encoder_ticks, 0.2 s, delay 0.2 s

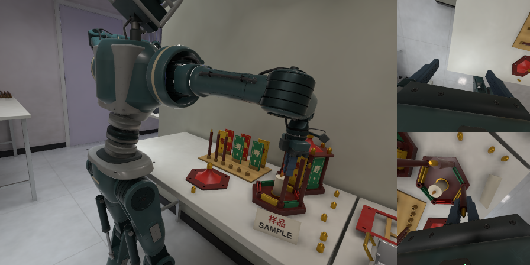R joints 92 94 -105 108 -94 78 -120, 338 -486 168, 0 0 -100, -71 -70 0, 15. L joints -11 117 21 108 -62 88 -155, 379 388 380, 1 -1 -100, 0 -100 1, 110. Torso joints 490. Base. Camera -366 -702 463, 71 65 -27, 70 -71 9
3097,3116,857,3276,976,2935,680,15,1917,3379,2284,3276,1339,3051,288,110,490,0,0,2048

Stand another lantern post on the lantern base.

3064,3102,833,3260,965,2880,681,0,1912,3384,2288,3274,1342,3049,288,110,489,0,0,2048
